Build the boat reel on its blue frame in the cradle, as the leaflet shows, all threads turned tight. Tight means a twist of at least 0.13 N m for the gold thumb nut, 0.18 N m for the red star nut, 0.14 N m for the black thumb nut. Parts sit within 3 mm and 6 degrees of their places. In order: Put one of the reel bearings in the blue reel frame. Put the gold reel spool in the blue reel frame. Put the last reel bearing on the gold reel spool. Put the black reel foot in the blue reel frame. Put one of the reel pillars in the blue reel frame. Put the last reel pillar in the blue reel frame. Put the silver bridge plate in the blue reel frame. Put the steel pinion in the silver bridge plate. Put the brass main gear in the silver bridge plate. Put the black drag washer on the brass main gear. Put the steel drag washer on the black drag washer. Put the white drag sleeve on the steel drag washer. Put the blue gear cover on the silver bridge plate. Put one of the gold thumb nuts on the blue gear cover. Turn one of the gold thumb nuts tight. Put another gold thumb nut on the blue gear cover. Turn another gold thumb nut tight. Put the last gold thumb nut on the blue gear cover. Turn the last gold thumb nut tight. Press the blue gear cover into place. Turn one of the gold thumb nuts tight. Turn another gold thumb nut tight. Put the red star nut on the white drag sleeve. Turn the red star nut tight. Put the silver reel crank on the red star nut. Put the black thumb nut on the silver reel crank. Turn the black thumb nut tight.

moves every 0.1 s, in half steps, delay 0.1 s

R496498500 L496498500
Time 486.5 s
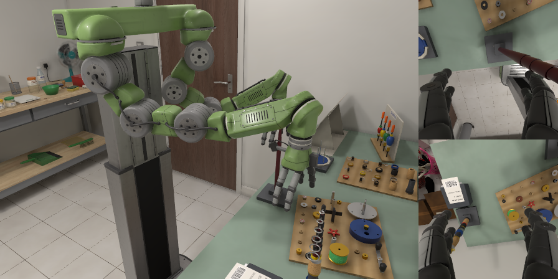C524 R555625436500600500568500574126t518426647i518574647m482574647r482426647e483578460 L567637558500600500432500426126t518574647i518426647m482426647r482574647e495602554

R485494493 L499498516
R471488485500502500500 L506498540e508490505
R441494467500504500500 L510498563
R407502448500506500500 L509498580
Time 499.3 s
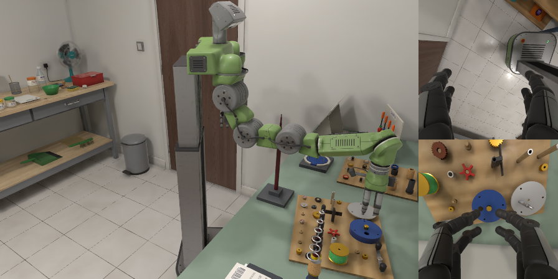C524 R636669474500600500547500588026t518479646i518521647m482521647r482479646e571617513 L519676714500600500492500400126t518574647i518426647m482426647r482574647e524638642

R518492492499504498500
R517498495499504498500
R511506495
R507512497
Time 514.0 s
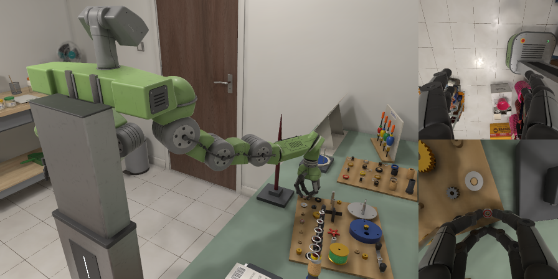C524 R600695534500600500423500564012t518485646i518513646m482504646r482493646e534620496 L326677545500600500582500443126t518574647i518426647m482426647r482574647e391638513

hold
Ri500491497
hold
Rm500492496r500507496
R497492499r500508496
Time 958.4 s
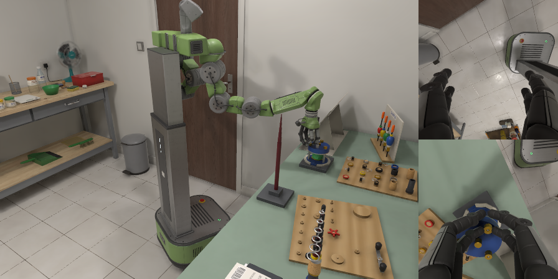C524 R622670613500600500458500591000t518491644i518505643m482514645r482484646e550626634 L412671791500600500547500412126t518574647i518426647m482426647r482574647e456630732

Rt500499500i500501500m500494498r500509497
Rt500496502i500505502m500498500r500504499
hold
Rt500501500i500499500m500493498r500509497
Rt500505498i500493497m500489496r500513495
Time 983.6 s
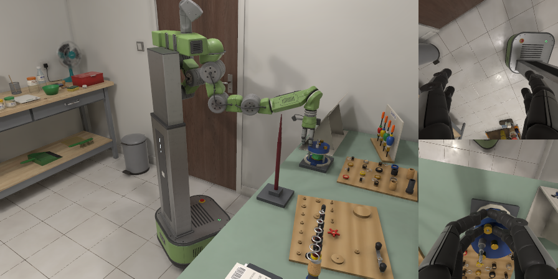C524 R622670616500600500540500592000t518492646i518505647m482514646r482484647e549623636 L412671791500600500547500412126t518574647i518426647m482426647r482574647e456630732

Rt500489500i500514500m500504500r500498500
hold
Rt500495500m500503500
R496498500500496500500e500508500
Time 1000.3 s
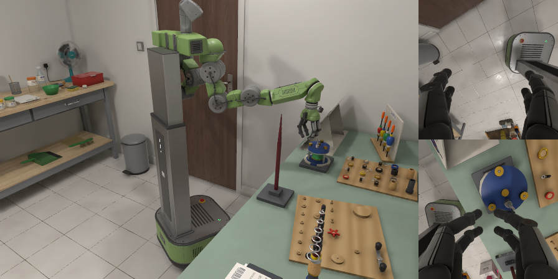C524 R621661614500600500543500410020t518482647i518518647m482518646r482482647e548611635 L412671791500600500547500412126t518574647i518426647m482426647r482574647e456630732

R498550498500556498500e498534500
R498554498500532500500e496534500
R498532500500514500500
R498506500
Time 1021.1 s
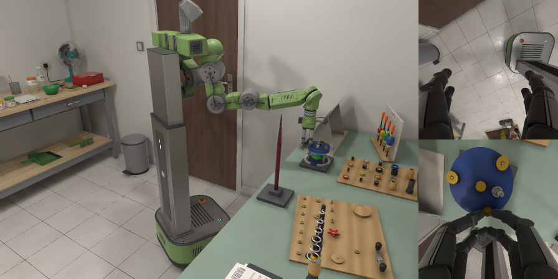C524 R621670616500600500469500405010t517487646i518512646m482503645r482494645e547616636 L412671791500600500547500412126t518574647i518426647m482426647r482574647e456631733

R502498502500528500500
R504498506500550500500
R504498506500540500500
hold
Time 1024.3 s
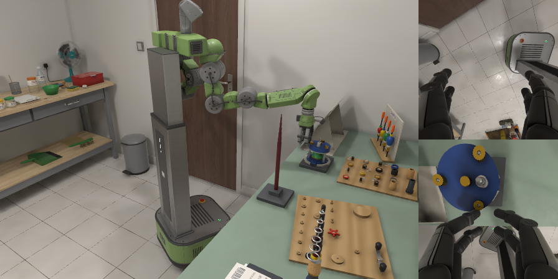C524 R618669616500600500447500415020t518482646i518518647m482518646r482481646e544614637 L412671791500600500547500412126t518574647i518426647m482426647r482574647e456630733

R490504498t500502499e492506500
R488502498t500498501e492504500
hold
hold
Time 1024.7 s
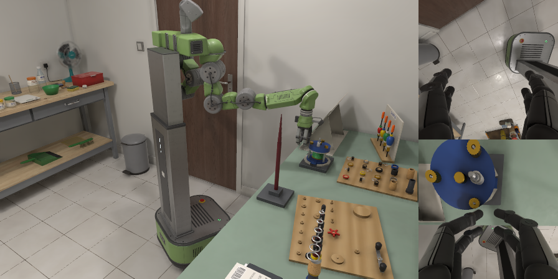C524 R616669615500600500447500415019t518483646i518518647m482518646r482481646e542615637 L412671791500600500547500412126t518574647i518426647m482426647r482574647e456630732

hold
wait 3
R498500500
R498502500
hold
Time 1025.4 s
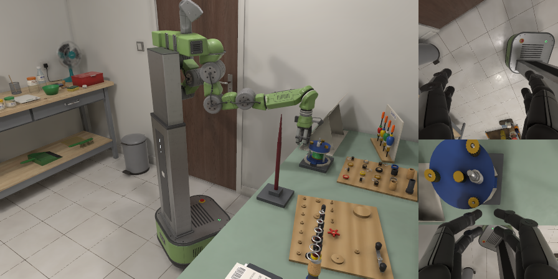C524 R616670615500600500447500415020t518482646i518518647m482518646r482481646e542615637 L412671791500600500547500412126t518574647i518426647m482426647r482574647e456630733

hold
hold
R496480500e502496500
R498460500t500497500i500503500m500503500r500497500e504492498
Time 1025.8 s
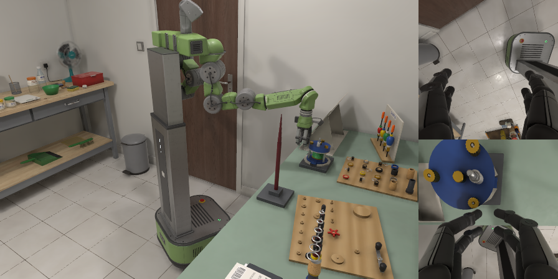C524 R616669615500600500447500415020t518482646i518518647m482518646r482481646e542615637 L412671791500600500547500412126t518574647i518426647m482426647r482574647e456630733

R500454500500498500500t500491500i500509500m500509500r500492500e508486498
R502460500500494500500t500486500i500514500m500514500r500486500e510482498
R508470500502488500500t500483500i500518500m500518500r500483500e514484496
R512478500502484502500t500482500i500519500m500519500r500481500
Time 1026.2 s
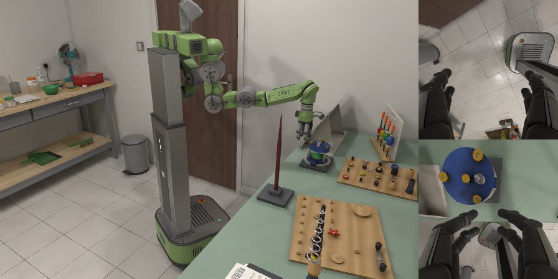C524 R617661615500600500449500414040t518471647i518527647m482527646r482472646e543613636 L412671791500600500547500412126t518574647i518426647m482426647r482574647e456630733

R514484500500480502500t500482500i500519500m500519500r500481500
R516486500500478502500t500482500i500519500m500519500r500481500
R516488500500478502500t500482500i500519500m500519500r500481500
R516488498502478500500t500482500i500519500m500519500r500481500
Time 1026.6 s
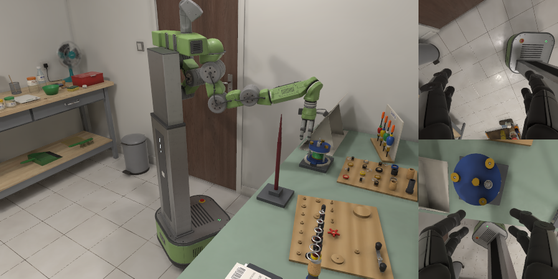C524 R620658615498600500462500407084t518449647i518550647m482550647r482450647e547610635 L412671791500600500547500412126t518574647i518426647m482426647r482574647e456630733

R516488500502478500500
R514488500500480502500
R514486500500480502500
R516486498500478500500
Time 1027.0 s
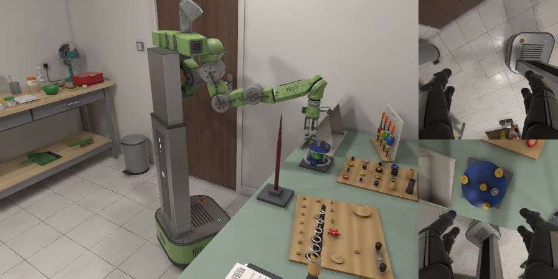C524 R624656615497600501477500403115t518434647i518565647m482565647r482435647e552608635 L412671791500600500547500412126t518574647i518426647m482426647r482574647e456630733

R516486498500478500500
R516488500500478502500
R514490500500478502500
R516492500500480500500
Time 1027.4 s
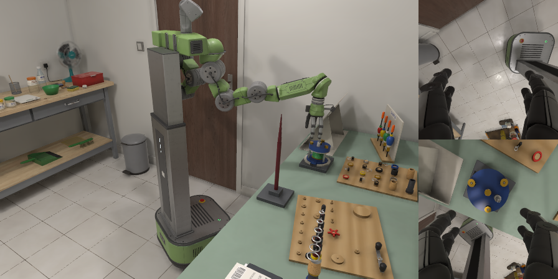C524 R628654615495600500495500400115t518434647i518566647m482566647r482434647e557605634 L412671791500600500547500412126t518574647i518426647m482426647r482574647e456630733

R516494500500480500500
R516496500500478500500
R514502498500478502500
R514506498500478502500
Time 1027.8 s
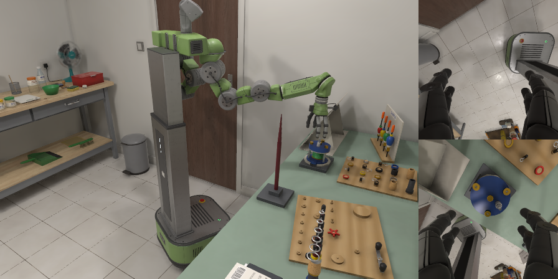C524 R632654614494600500510500401115t518434647i518566647m482566647r482434647e561604633 L412671791500600500547500412126t518574647i518426647m482426647r482574647e456630733

R516508500500480500500e520508500
R516508502500480500500e520512500 Le500500500
R516508500498478500500
R516506500498478500500
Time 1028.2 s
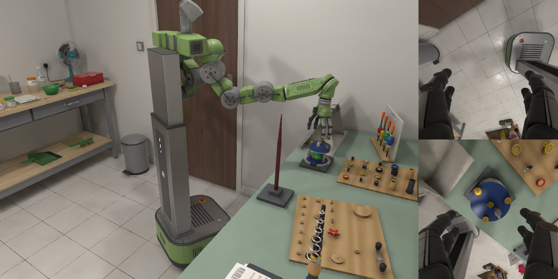C524 R635655614493600499523501403115t518434647i518566647m482566647r482434647e565605633 L412671791500600500547500412126t518574647i518426647m482426647r482574647e456631733

R514512500500480502500
R512514500500482502500
R508520500500486500500
R504524500498490498500
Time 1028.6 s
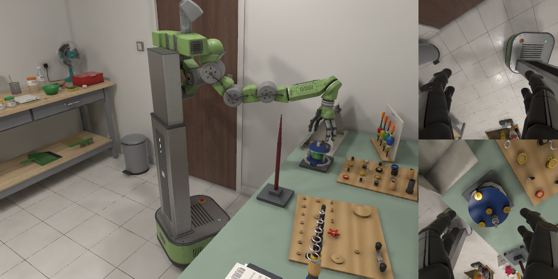C524 R639659614492600497538501407115t518434647i518566647m482566647r482434647e569606633 L412671791500600500547500412126t518574647i518426647m482426647r482574647e456630733

R500518500
hold
hold
R498498502
R498500502
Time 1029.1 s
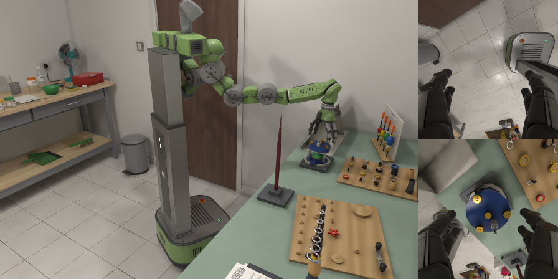C524 R639662614493600497540500408115t518434647i518566647m482566647r482434647e569608633 L412671791500600500547500412126t518574647i518426647m482426647r482574647e456630733

R498510500
R496522500
R494532500
R494534500
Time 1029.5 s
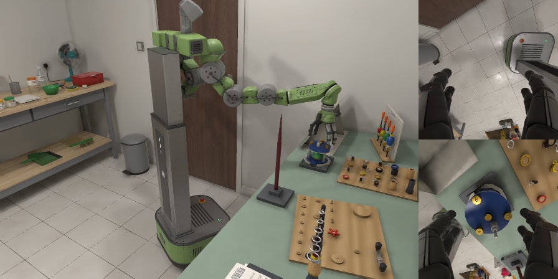C524 R639664614493600497540500408115t518434647i518566647m482566647r482434647e569610633 L412671791500600500547500412126t518574647i518426647m482426647r482574647e456630733

R494534498
R494532498
R494526500
R496516500500500500500
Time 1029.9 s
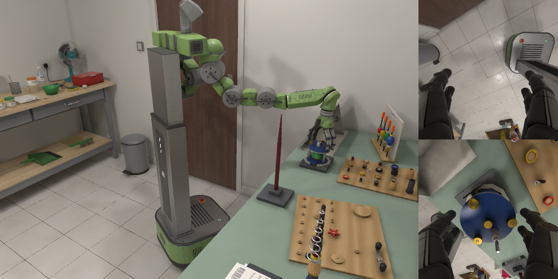C524 R638673614493600497540500408115t518434647i518566647m482566647r482434647e567615633 L412671791500600500547500412126t518574647i518426647m482426647r482574647e456630733

R498506500
hold
hold
hold
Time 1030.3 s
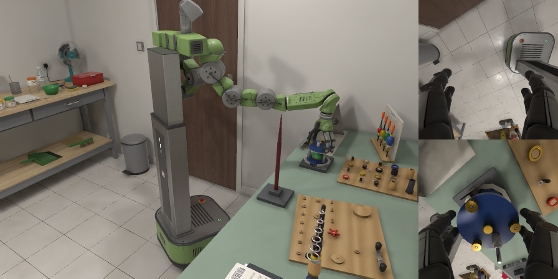C524 R638674614493600497539500408115t518434647i518566647m482566647r482434647e568615633 L412671791500600500547500412126t518574647i518426647m482426647r482574647e456630733

hold
hold
R498496502
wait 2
R496496500
hold
Rt500504500i500499500m500498500r500503500
Rt500510500i500493500m500492500r500508500
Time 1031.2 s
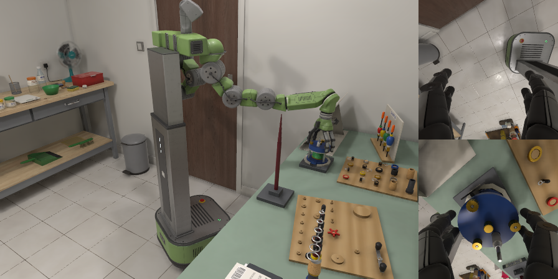C524 R638674614493600497540500408115t518435647i518565647m482565647r482435647e567615633 L412671791500600500547500412126t518574647i518426647m482426647r482574647e456630733

Rt500513500i500490500m500489500r500512500
Ri500490500m500489500r500511500
Rt501500500i500497499m500496500r500505500
Rt500497501i500497501m500496501r500504501
Rt500505501i500487501m500485501r500515501
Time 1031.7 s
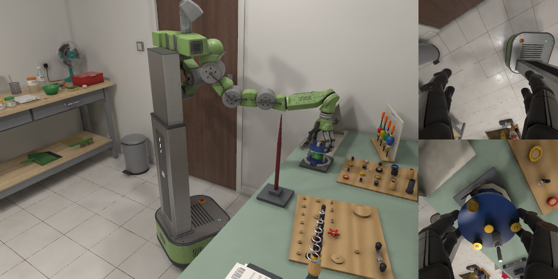C524 R638674614492600497540500408100t519442647i518558647m482557647r482444647e567615633 L412671791500600500547500412126t518574647i518426647m482426647r482574647e456630733

Rt500514502i500475501m500474501r500526500
R500496504500496500500t500517501i500472500m500471499r500530499
R502494506500494500500t500515501i500474500
R502494506r500530499
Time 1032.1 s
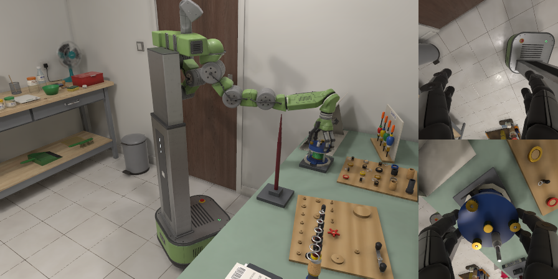C524 R638674614492600496541500409095t519444648i518555647m482555647r482445647e568615633 L412671791500600500547500412126t518574647i518426647m482426647r482574647e456630733

hold
R500494504502498500500
hold
hold
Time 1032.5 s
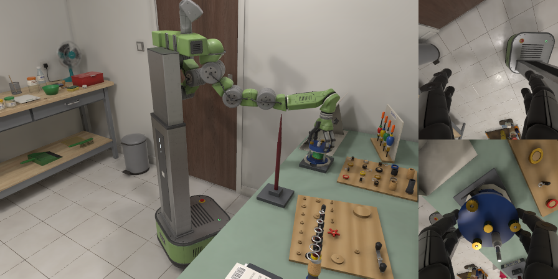C524 R638674614492600497542500409095t519444648i518555647m482555647r482445647e568615633 L412671791500600500547500412126t518574647i518426647m482426647r482574647e456630733

R496496504502500496500
R494498502502500494500
R492500502504498492500
R494500502504498492500
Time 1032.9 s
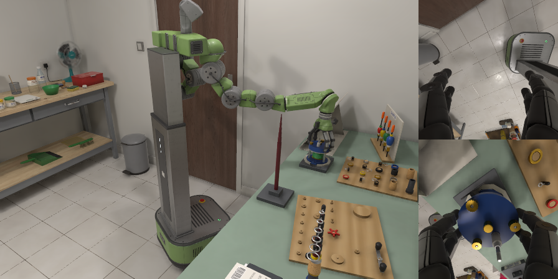C524 R638674614495600497542500409095t519444648i518555647m482555647r482445647e566616633 L412671791500600500547500412126t518574647i518426647m482426647r482574647e456630733

R494500500504500492500
R494500502504500494500
R496500502
hold
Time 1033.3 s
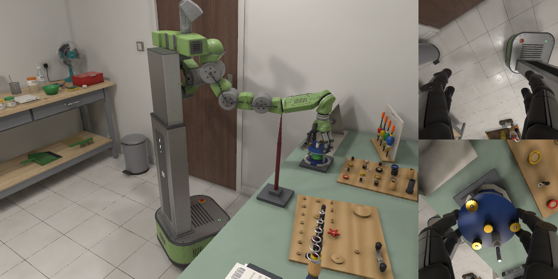C524 R637675613500600499542499409095t519444648i518555647m482555647r482445647e563620633 L412671791500600500547500412126t518574647i518426647m482426647r482574647e456630732

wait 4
Rt500507501i500487501m500486501r500515501
Rt500501500i500500501m500500501r500500501
Rt500499500i500501500m500501500r500499500
Rt500498500i500501500m500501500r500499500
Rt500498500i500501500m500501500r500498500
R498498502t500497500i500502500m500501500r500498500
Rt500494500i500507500m500506500r500493500
Ri500506500m500507500r500495500
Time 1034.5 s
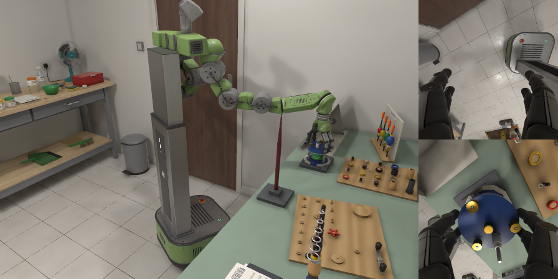C524 R637675614500600500542500409101t519441648i518558647m482559647r482442647e563620633 L412671791500600500547500412126t518574647i518426647m482426647r482574647e456630733

Rt500497499i500504499
Rm500501499
hold
hold
R498468500
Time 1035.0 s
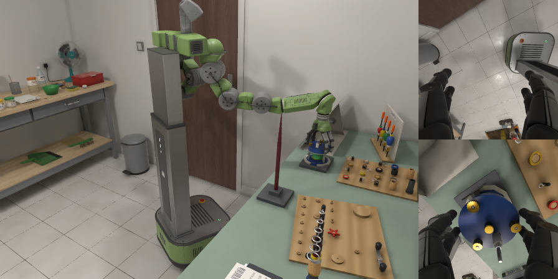C524 R637675614500600500542500409111t519436647i518563647m482564646r482437647e563620633 L412671791500600500547500412126t518574647i518426647m482426647r482574647e456630733

R496442500500498498500t500504500i500497500m500497500r500501499e502478498
R494442500500494498500t500509500i500492500m500491500r500507499e500480498
R490464500500488500500t500512500i500488500m500487500r500511499e500490498
R486480498500476502500t500510500i500488500m500487500r500512500e494500500
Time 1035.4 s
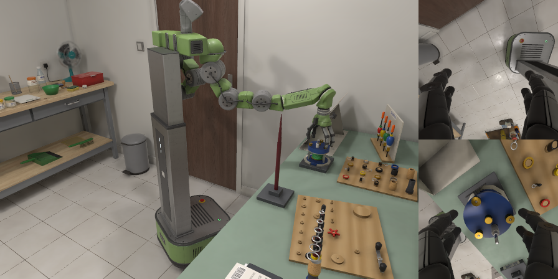C524 R636666614501600500545500411101t519442647i518559647m482559646r482441647e562616633 L412671791500600500547500412126t518574647i518426647m482426647r482574647e456630732

R480490498500466500500i500488500m500487500r500513500
R476496498500460500500t500504500i500488500m500487500r500513500
R474496497500458500500t500504500i500488500m500487500r500512500
R474498495500456502500t500506500i500488500m500488500r500512500
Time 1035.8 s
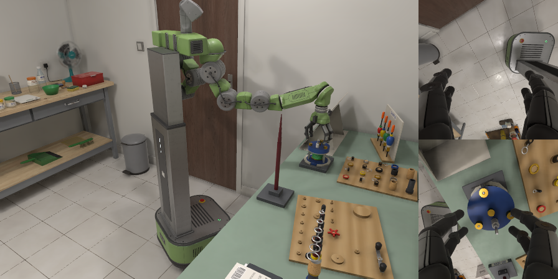C524 R633664613501600500562499422081t519450647i518546647m482545646r482454646e560618633 L412671791500600500547500412126t518574647i518426647m482426647r482574647e456630732

R476498492500456500500t500508500i500488500m500488500r500512500
R484498490500454500500t500509500i500488500m500488500r500512500
R494498484500454500500t500510500i500488500m500488500r500512500
R506498482500456500500t500512500i500488500m500488500r500512500
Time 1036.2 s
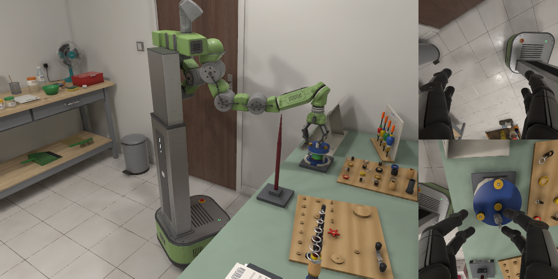C524 R629664612501600500584499446058t519458647i518533647m482531646r482468646e557621632 L412671791500600500547500412126t518574647i518426647m482426647r482574647e456630732

R512498482500456500500t500512500i500489500m500490500r500511500
R516498484500456500500t500512500i500495500m500496500r500505500
R518498486500456500500t500512500i500496500m500497500r500504500e524500490 Le500498500
R518498488500456500500t500502499i500496499m500496499r500504499e524500490
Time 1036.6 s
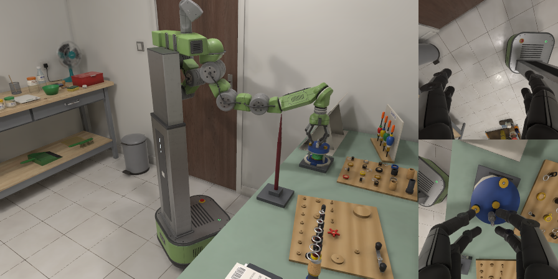C524 R632664607500600500598500480030t519474647i518520647m482519646r482480646e561621629 L412671791500600500547500412126t518574647i518426647m482426647r482574647e456630732

R518498488500456500500t500506498i500487496m500487496r500513496e522496492
R518500488500456500500t500504500i500499500m500499500r500501500e520496492 Le500502500
R518500488500456498500t500507499i500494498m500495498r500505498
R518500488498456498500t500499501i500505502m500506502r500494502
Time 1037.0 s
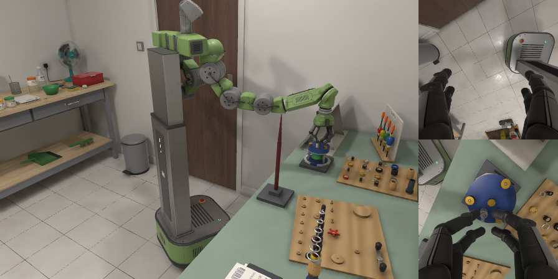C524 R636665605499600501600501508017t519480646i518513645m482512644r482488644e565620628 L412671791500600500547500412126t518574647i518426647m482426647r482574647e456631733

R518502488498456498500t500503500i500504501
R522504488500456498500t499503500m500505502
R522508486500456500500t499505500r500498501
R522514484500458500500t498506500
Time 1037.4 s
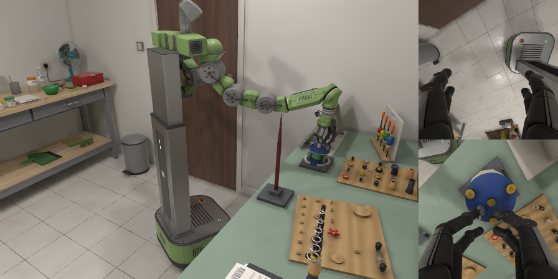C524 R640664603500600500591500542023t519478647i518517646m482517646r482482646e570616626 L411671791500600500547500412126t518574647i518426647m482426647r482574647e456630733

R522522486500462498500t498506500
R518528490500472498500
R508522494498480498500t500499500
R498514500t501498500
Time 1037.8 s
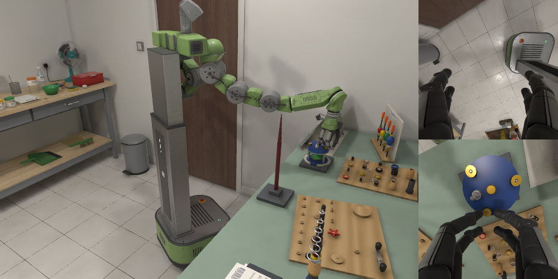C524 R644668600499600501579500562017t518484647i518518646m482518646r482482647e572615624 L412671791500600500547500412126t518574647i518426647m482426647r482574647e456630733

R496504502t501498500
hold
hold
hold
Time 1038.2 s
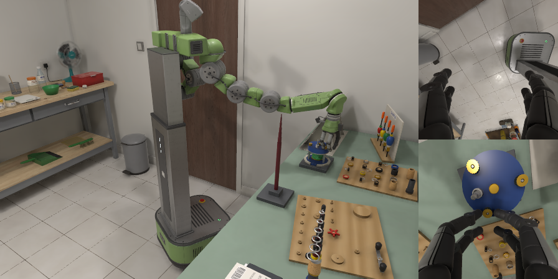C524 R644670600500600500576500565020t518482647i518518646m482518646r482482647e572616625 L412671791500600500547500412126t518574647i518426647m482426647r482574647e456630733

hold
hold
R496498502
Rt500503500i500498500m500497500r500503500
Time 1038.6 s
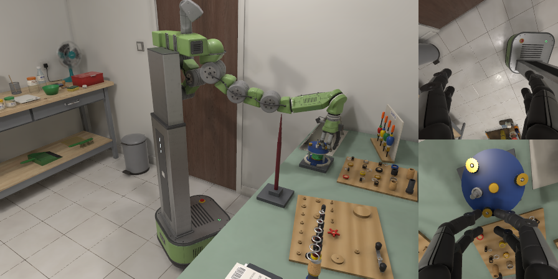C524 R645670600500600500576500565020t518482647i518518646m482518646r482482647e572616625 L412671791500600500547500412126t518574647i518426647m482426647r482574647e456630733

Rt500506500i500496500m500495500r500505500
Rr500505500
Rt500500499i500496500m500495500r500505500
R498500500t500499499i500501500m500495500r500505500
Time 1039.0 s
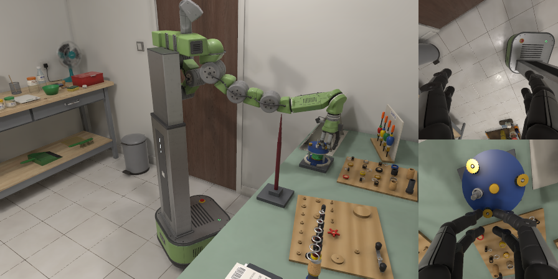C524 R644670600500600500576500565015t518484648i518516646m482514647r482485647e572616625 L412671791500600500547500412126t518574647i518426647m482426647r482574647e456630733

Rm500495500r500505500
Ri500501500m500495500r500505500
Rm500495500r500505500
Rm500497500r500503500
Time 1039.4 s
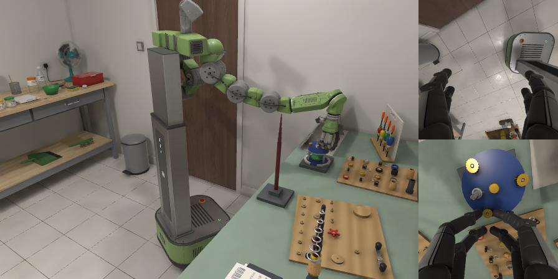C524 R645671600500600500576500565017t518483647i518516646m482509647r482491647e572616625 L412671791500600500547500412126t518574647i518426647m482426647r482574647e456630733

Rt500511496i500485494m500486493r500514493
Rt500521491i500471486m500473483r500527483
Rt500527485i500463477m500465474r500535474
Ri500464478
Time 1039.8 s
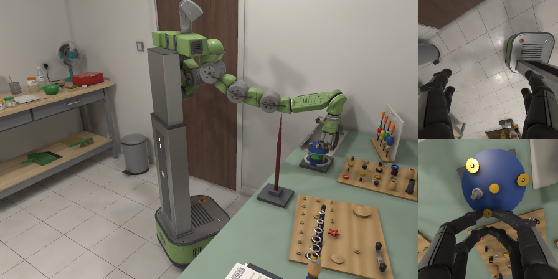C524 R645671600500600500576500565012t519486646i518514646m482505645r482495645e572616625 L412671791500600500547500412126t518574647i518426647m482426647r482574647e456630733

Rt500526486i500464478m500466476r500534476
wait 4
R498496502500502500500
R496496500500518500500
R494496498500534500500
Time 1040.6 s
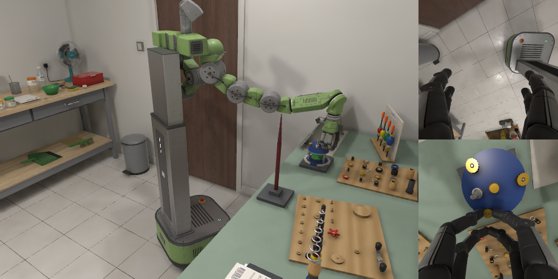C524 R644671600500600500577500563011t519486645i518513645m482505645r482495645e572616625 L412671791500600500547500412126t518574647i518426647m482426647r482574647e456630733

R494496498500528500500
hold
hold
hold
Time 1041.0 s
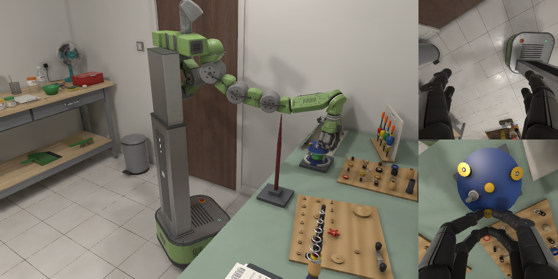C524 R644671599500600500586500551011t518486645i518513645m482505645r482495645e571616624 L412671791500600500547500412126t518574647i518426647m482426647r482574647e456630733

hold
R496496500500514500500
R494496500500526500500
R494496500500520498500
hold
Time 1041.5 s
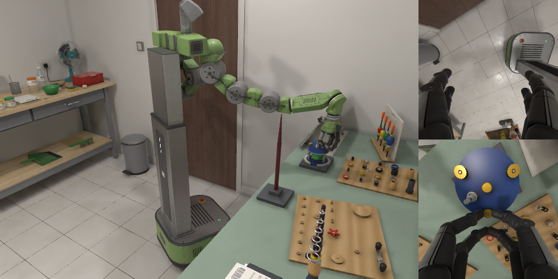C524 R643671599500600500591500541011t518486645i518513645m482505645r482495645e571617624 L412671791500600500547500412126t518574647i518426647m482426647r482574647e456630733

R496496502500502500500
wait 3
Rt500516493i500477489m500478488r500522488
Rt500503499i500496499m500496499r500504499
Rt500499500i500501500m500501500r500499500
R498498500t500499500i500501500m500501500r500499500
R498498500t500498499i500501499m500501499r500499499
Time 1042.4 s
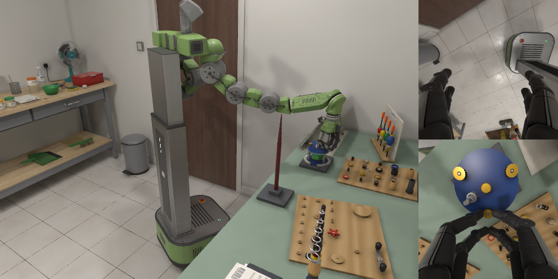C524 R643671599500600500591500540014t517484646i518515646m482507646r482493646e571616624 L412671791500600500547500412126t518574647i518426647m482426647r482574647e456630733

Rt500498499i500502499m500502499r500498499
Rt501498499
Ri500502500
Rt501499501i500501501m500507501r500493501
Rt500500501m500509501r500492501
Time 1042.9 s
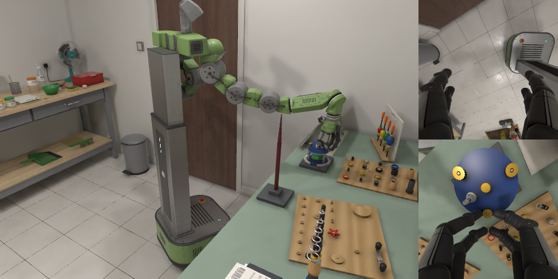C524 R643671599500600500592500540020t518482645i518517646m482509645r482490645e571616624 L412671791500600500547500412126t518574647i518426647m482426647r482574647e456630733

Rt500501501m500508501r500492501
Rm500505501
hold
R498492500
